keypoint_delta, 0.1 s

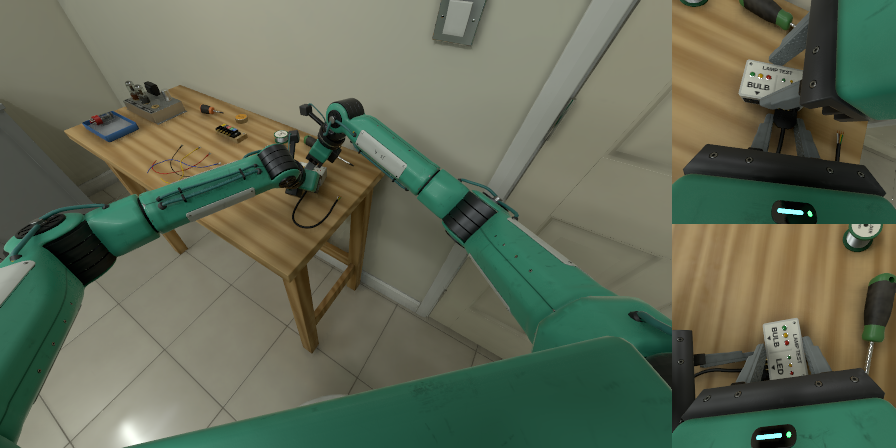R -78 490 644, -48 86 18, 33 -1 94, 54. L -77 511 584, 21 78 59, 94 -1 -33, 31. Camera 529, 0 76 65, 100 0 0

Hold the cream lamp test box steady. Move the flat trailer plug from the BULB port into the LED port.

R498501498502500506495502488 L503501505491498505510498499
